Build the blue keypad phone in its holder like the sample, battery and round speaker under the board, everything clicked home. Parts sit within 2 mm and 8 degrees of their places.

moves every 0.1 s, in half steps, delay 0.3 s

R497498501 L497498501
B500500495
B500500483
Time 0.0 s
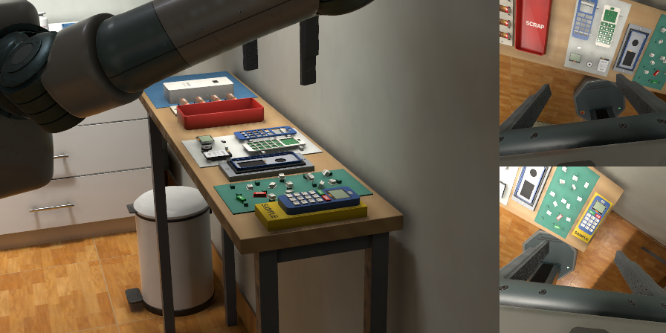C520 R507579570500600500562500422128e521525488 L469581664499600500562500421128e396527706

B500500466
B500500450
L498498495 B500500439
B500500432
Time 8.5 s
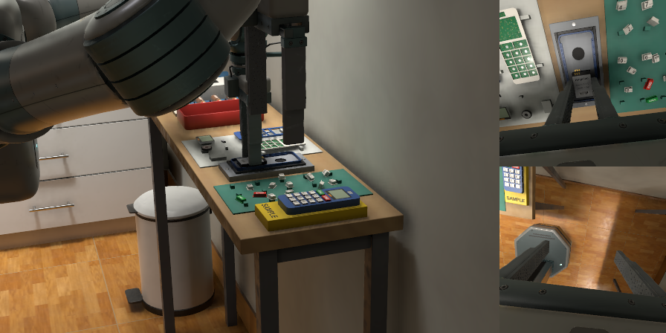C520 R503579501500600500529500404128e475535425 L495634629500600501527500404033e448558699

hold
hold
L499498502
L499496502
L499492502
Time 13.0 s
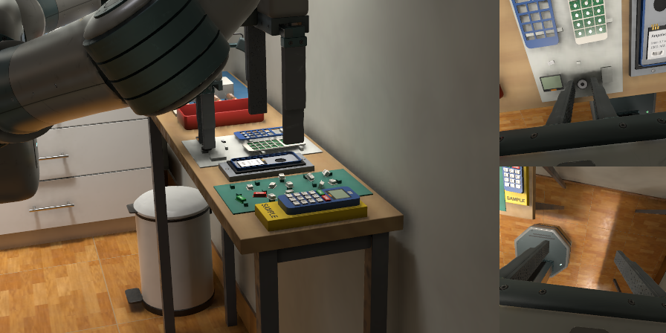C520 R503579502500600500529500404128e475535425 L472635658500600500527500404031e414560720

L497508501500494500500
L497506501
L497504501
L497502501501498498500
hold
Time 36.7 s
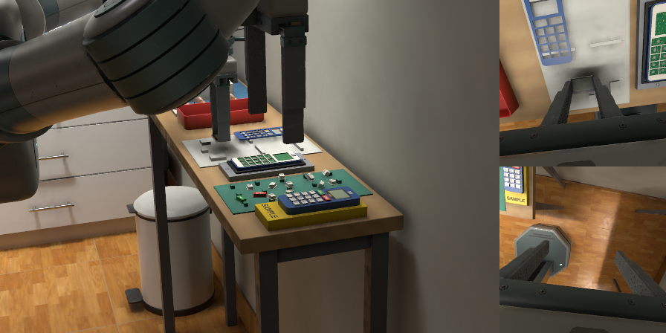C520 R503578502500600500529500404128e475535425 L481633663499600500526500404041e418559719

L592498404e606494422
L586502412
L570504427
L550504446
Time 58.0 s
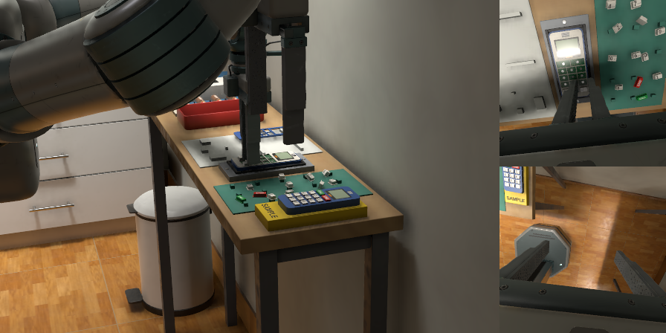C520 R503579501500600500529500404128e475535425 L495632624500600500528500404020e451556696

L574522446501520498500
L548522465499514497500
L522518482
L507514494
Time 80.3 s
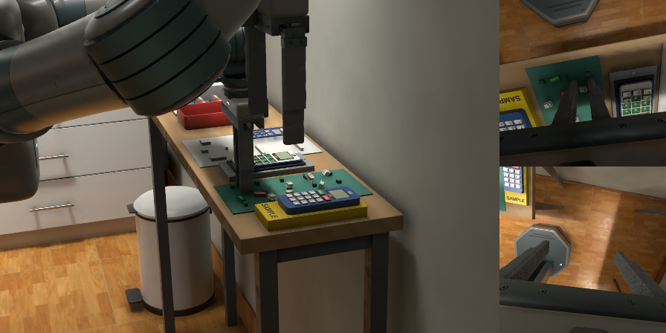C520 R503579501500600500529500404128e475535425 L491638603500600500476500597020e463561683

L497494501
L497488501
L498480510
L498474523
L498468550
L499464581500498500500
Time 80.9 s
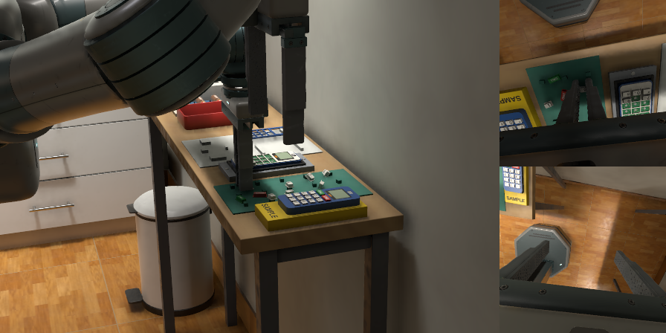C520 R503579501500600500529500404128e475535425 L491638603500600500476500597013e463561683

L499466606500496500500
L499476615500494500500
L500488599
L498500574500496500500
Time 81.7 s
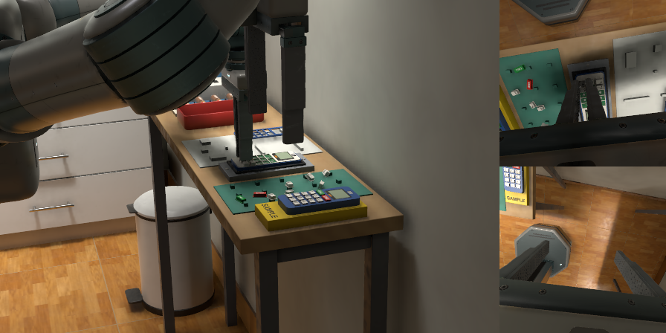C520 R503578502500600500529500404128e475535425 L491631625500600499473500596013e449558699

hold
L497502501
hold
hold
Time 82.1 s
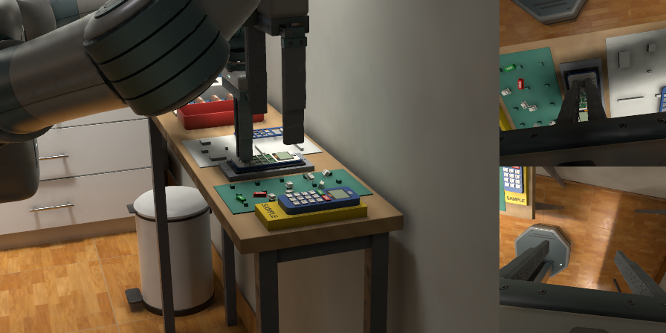C520 R503579501500600500529500404128e475535425 L492632628500600500473500596013e447559700

hold
L497498501500500500508
hold
hold
hold
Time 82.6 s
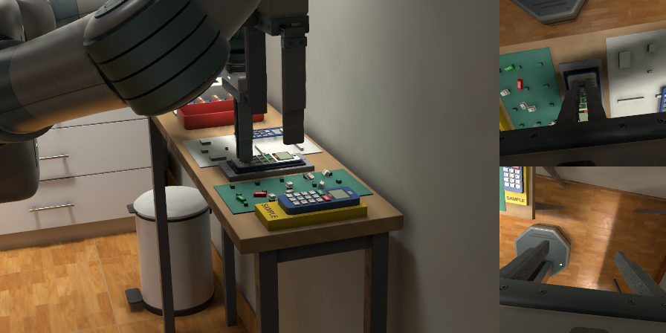C520 R503579501500600500529500404128e475535425 L492633628500600500473500596013e447559700

hold
L497490501e501490498
L500482500501500498500
L513480495502500487500
L533482491506500474500
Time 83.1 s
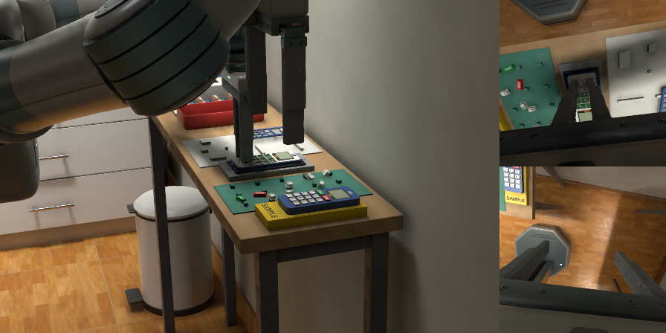C520 R503579501500600500529500404128e475535425 L491633628500600500473500596021e447559700

L566488482510500450500
L597492473516500428500
L616496464519500412500e539514463
L626500458520500406500e552512451
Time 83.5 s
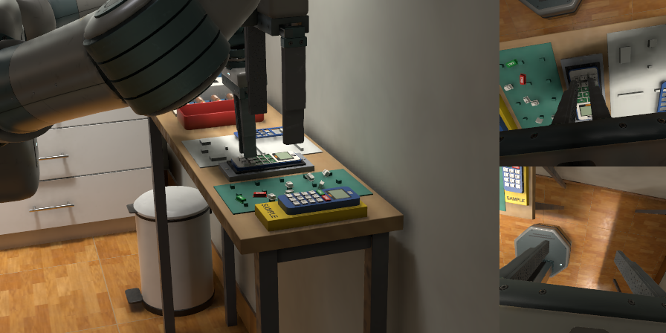C520 R503579501500600500529500404128e475535425 L494630627507600502473500596021e447557700

L625506460518502405500e558530439
L616510460518502411500e559550440
Re502500501 L591510468514502429500e547562447
Re502502501 L562508476509502449500e534556461
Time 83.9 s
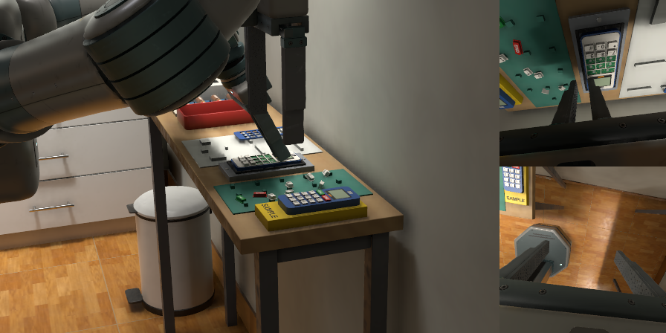C520 R503579501500600500529500404128e475535425 L513630623549586512473502596021e452558695

L537510487506502469500e519538478
L522508495
L513508500
L510506502
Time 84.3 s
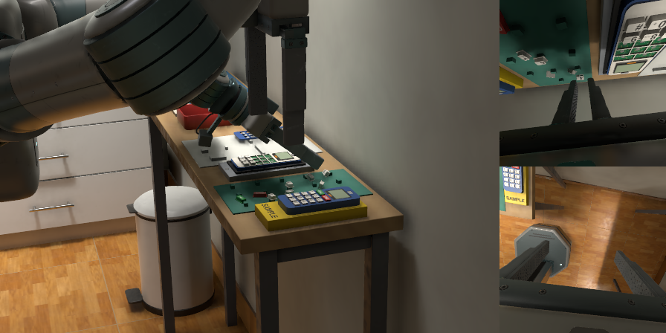C520 R503579501500600500529500404128e475535425 L527632618577562518475504597021e460565687

hold
hold
hold
hold
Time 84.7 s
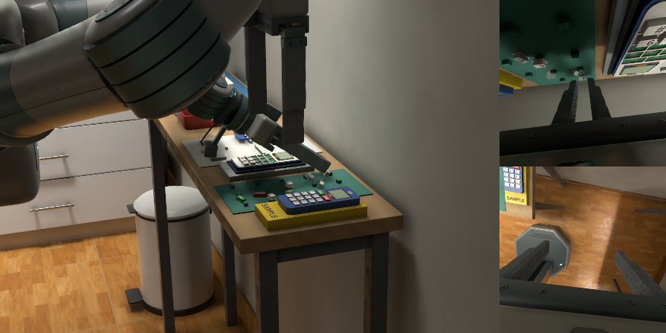C520 R503578501500600500529500404128e475536425 L530634617579558518475504597021e461568685

L501500503
L503502504
L503502504502498501500
L503502504
L504502502
L504502502501500503500
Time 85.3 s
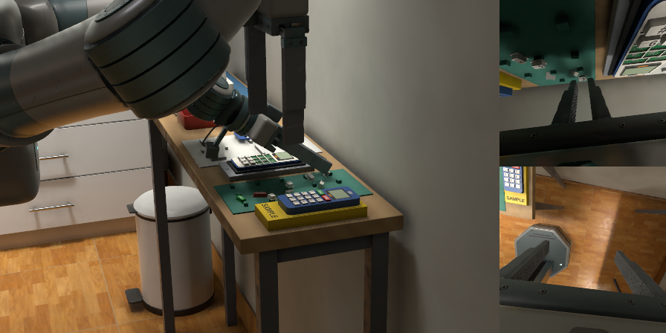C520 R503579501500600500529500404128e475536425 L530634618579558518475504597021e461568685

hold
hold
hold
L497498501500500500490
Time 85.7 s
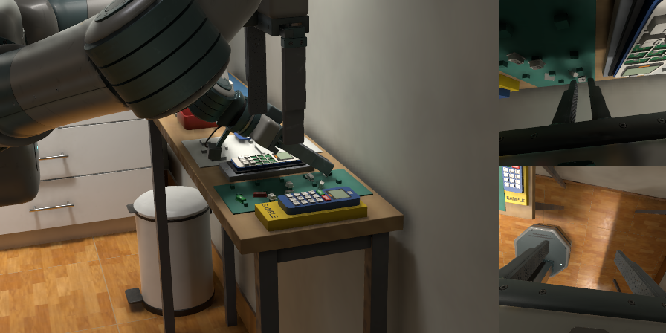C520 R503579501500600500529500404128e475536425 L531635618579559519475503597021e462568684

hold
hold
hold
hold
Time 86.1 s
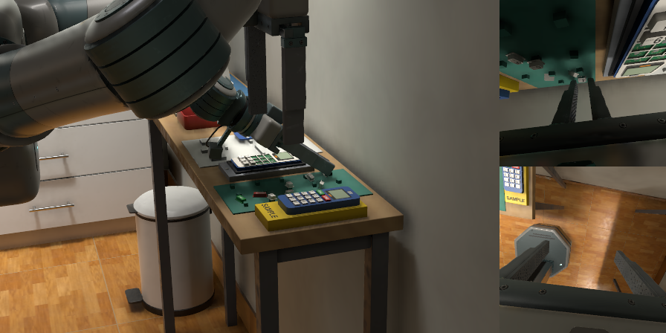C520 R503579501500600500529500404128e475536425 L531635618578559519475503597015e462568684

L499488502
L497480501
L491476505498500504500
L482480509497500512500
L467484518494500522500
L452484526493500534500e470448535
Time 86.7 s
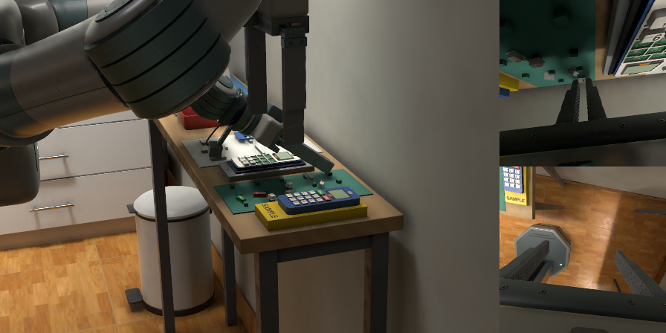C520 R503579501500600500529500404128e475536425 L531634618578559519475503597013e462568684

L442484530489500541500
L435484534489498546500
L431488534489498548500
L431490534488498549500
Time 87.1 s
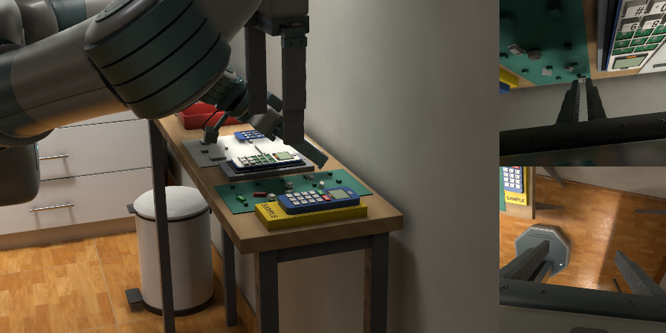C520 R503579501500600500529500404128e475536425 L528632620572567517475502597013e459563688

L431492534488500549500
L431494534488500549500e460466532
L431496534489500548500
L432498532489500548500
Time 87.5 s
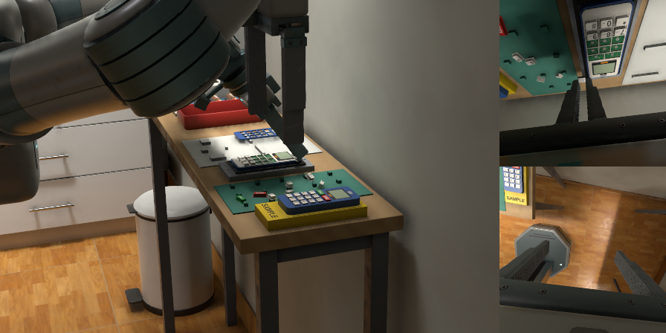C520 R503579501500600500529500404128e475535425 L518630625553583514473501596013e453555694

L436500532488500545500
L442502528489500541500
L454504523491500533500
L467504513494500522500
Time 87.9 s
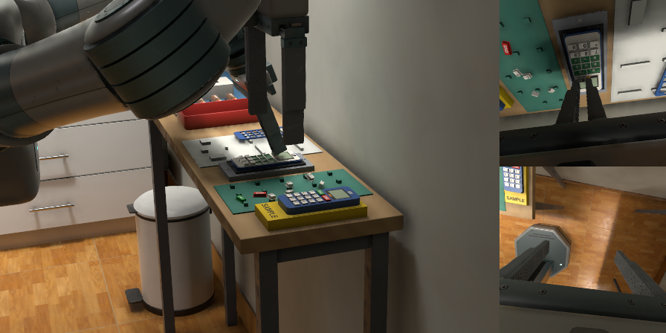C520 R503579501500600500529500404128e475536425 L507629630530595508473500596013e447550699

L481506508
L491508505499500506500
L495508502
L497508501
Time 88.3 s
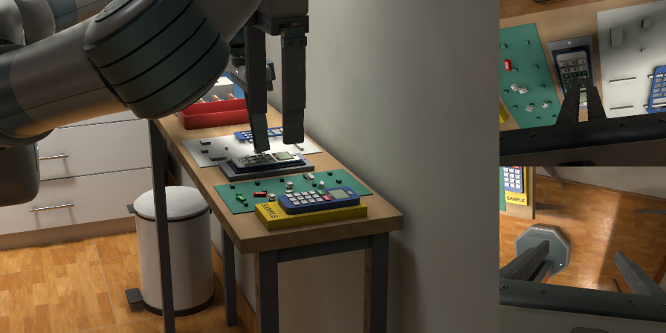C520 R503578502500600500529500404128e475536425 L500630634511599503473500596013e444551701

hold
hold
L497500501
hold
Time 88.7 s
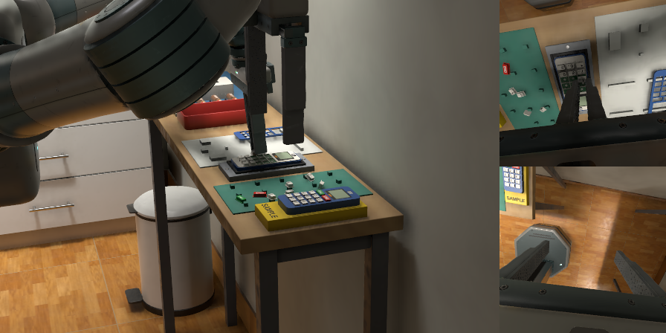C520 R503579501500600500529500404128e475536425 L499631634508600502473500596013e444552702

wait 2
L497502501
L497506501
L496508500
L497508501
hold
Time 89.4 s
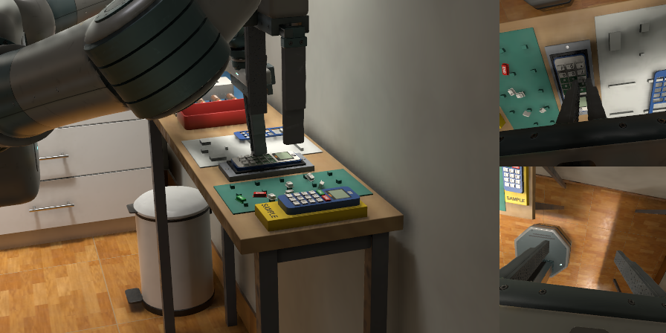C520 R503579501500600500529500404128e475536425 L499632634508600502473500596013e444552702

L497502501
hold
hold
L497500501500500500508
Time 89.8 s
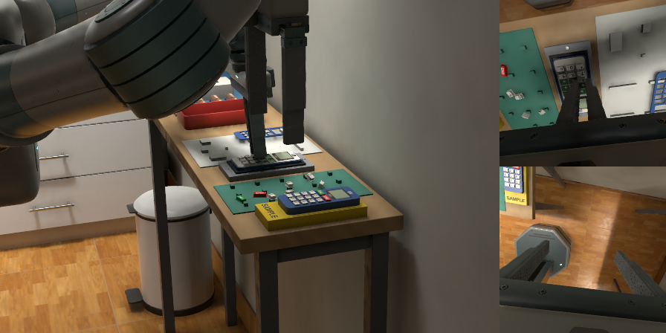C520 R503579501500600500529500404128e475536425 L498633634508600502473500596013e444553702

hold
hold
hold
L497494501
L497486501
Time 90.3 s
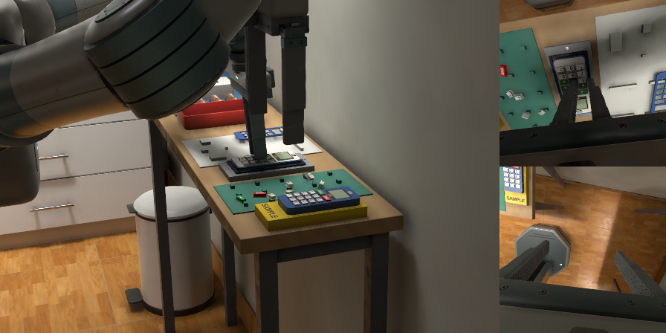C520 R503579501500600500529500404128e475536425 L498634634508600502473500596020e444553702

L499480497500506500500
L501482494500518500500
L504488486500538500500
L510492478500564500500e515502487
L515494469499584502500e518500484
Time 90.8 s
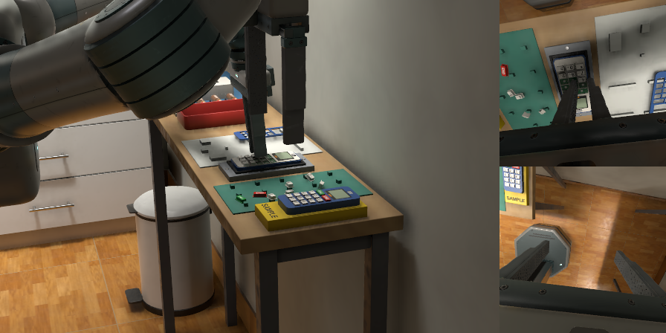C520 R503579501500600500529500404128e475536425 L498632634508600502474500596020e444552702

L517494464499598502500
L516496461501606503500
L516498461501608503500
L517498459502610501500
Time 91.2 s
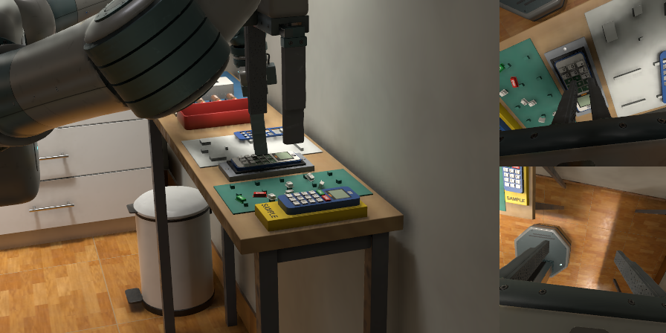C520 R503578502500600500529500404128e475536425 L500631631508600500501500600020e445552700

L517500459502610501500
L517500459502610501500e538510462
L517502459502610501500e538510461
L516502461502610501500e537506460
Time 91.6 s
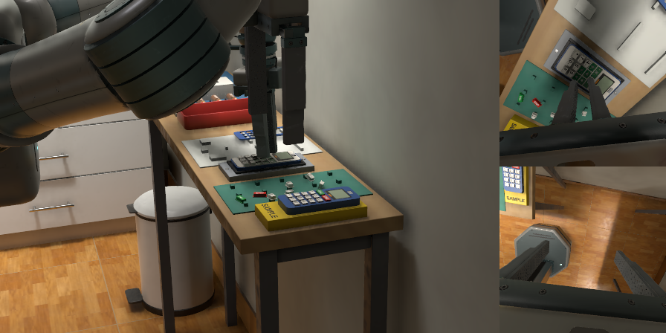C520 R503579501500600500529500404128e475536425 L503630625505600497555500583020e450553696

L516502461502610501500
L516504461503608499500
L518504462503608499500
L517506459504610497500
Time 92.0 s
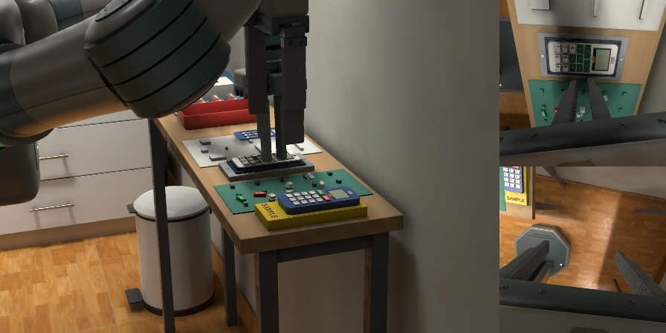C520 R503578501500600500529500404128e475536425 L506631619501600496592500538020e455554691

L517506459504610497500
L516508461504610497500
L517508459504610497500
L516508461504606497500e529510456
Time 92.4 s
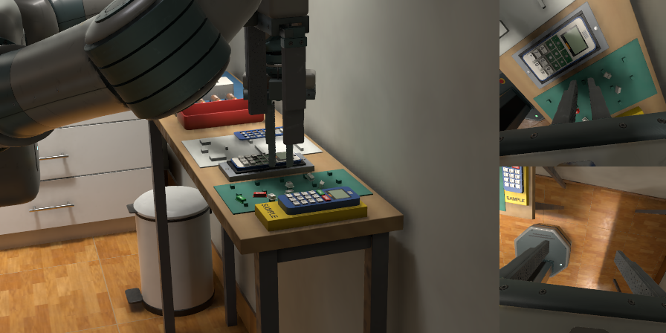C520 R503579501500600500529500404128e475536425 L509632613499600497598500481020e461556685

L514510465503600499500e525506461
L513508473501582498500
L509508480501560498500
L504506486501538498500
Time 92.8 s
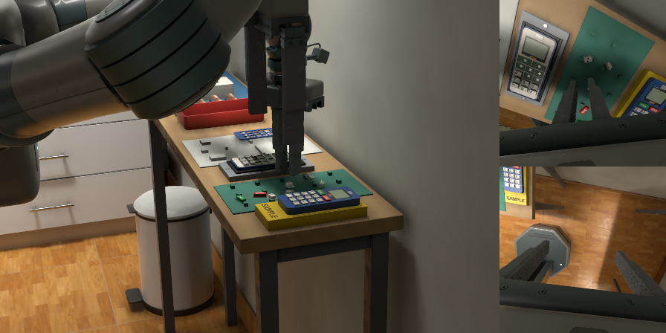C520 R503579501500600500529500404128e475536425 L512633606499600499571500429020e466558678

L501508494
L498508499
L497508501
L497506501
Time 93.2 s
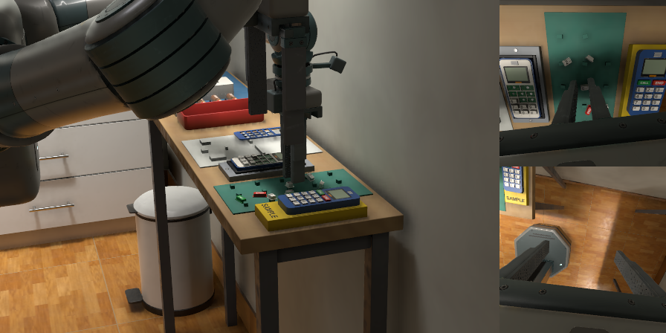C520 R503579501500600500529500404128e475536425 L514635602499600500539500408020e468559674

hold
hold
hold
L499500502498500499490
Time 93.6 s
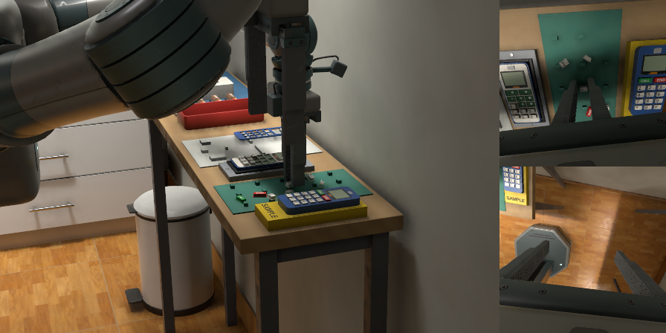C520 R503579501500600500529500404128e475536425 L514636602500600501536501407020e469560673

hold
hold
hold
L497498501
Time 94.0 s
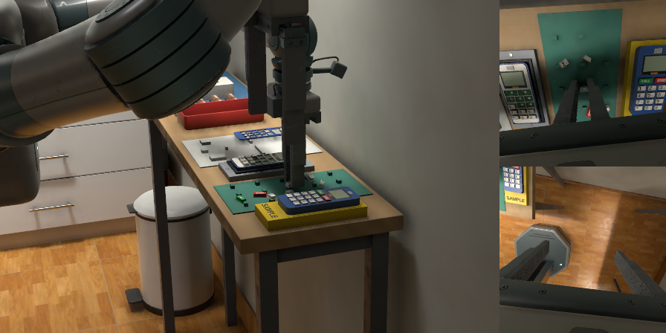C520 R503579501500600500529500404128e475536425 L514636602500600500536501407013e469560673

L497494501
L496488503
L491482515500502500500
L480476533500504500500
L463472564500506500500
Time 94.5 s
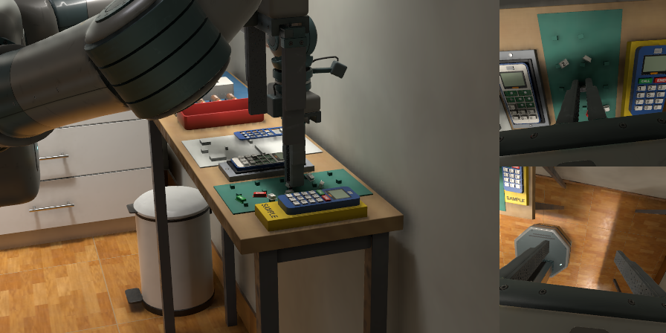C520 R503579501500600500529500404128e475536425 L514636602500600500536500407013e468560674

L446470592500510500500
L438478608500510500500
L438486608500512500500
L451496585
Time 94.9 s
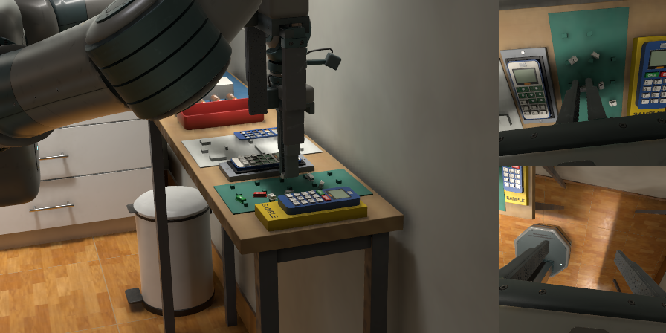C520 R503579501500600500529500404128e475536425 L511633608500600500534500406013e466558678

L466502559502506501500
L480506533
L489508515
L495508506
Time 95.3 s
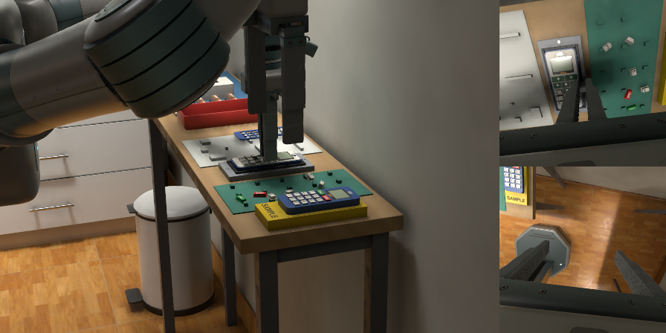C520 R503578502500600500529500404128e475536425 L502631623500600500529499404013e455558692

L496508503
hold
hold
hold
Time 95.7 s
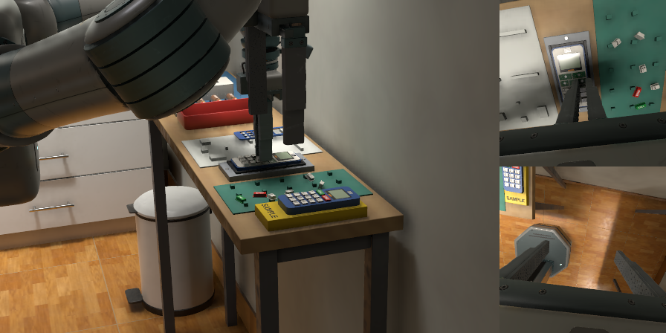C520 R503579501500600500529500404128e475536425 L501632626500600500528500404013e452558695

hold
L497502501
L497504501
hold
L497502501498500499500
hold
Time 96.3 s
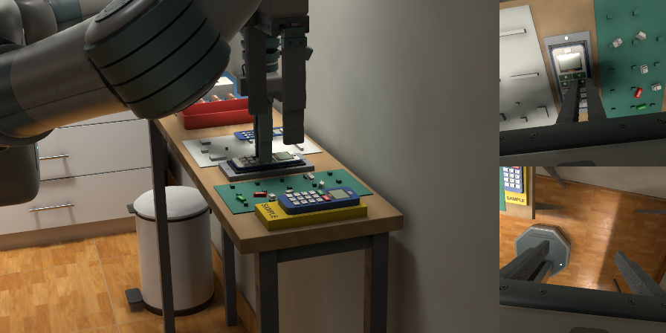C520 R503579501500600500529500404128e475536425 L501633626500600501528501404013e452559695

hold
hold
L499498502500500500505
hold
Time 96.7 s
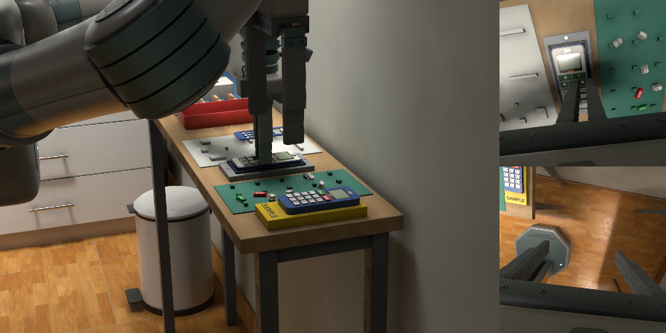C520 R503579501500600500529500404128e475536425 L501634626500600500528500404013e452559695

hold
hold
L498494499
L498486499e502486496
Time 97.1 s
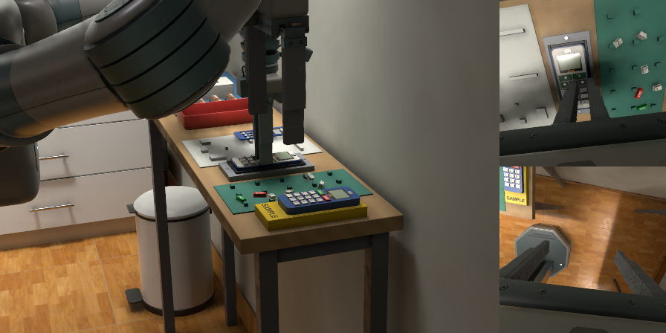C520 R503579501500600500529500404128e475536425 L501634626500600500528500404018e452560696

L499480493
L502482481500496500500
L509488458500492500495
L517494431500484500500
